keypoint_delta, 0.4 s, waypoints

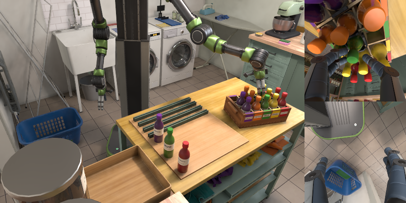R -372 1035 1500, -1 100 -9, -7 -9 -99, 126, tips 0 -75 146, 12 74 147, -12 74 147. L 643 693 1156, 28 95 -15, 30 6 95, 33, tips 0 25 146, 12 -25 147, -12 -25 147. Base. Camera 1731, 1 56 83, 100 -1 0

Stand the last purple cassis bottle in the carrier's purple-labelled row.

R500500500i500500500m500500500 L501501500500499495502500504t500500500i500500500m500500500 B500500500
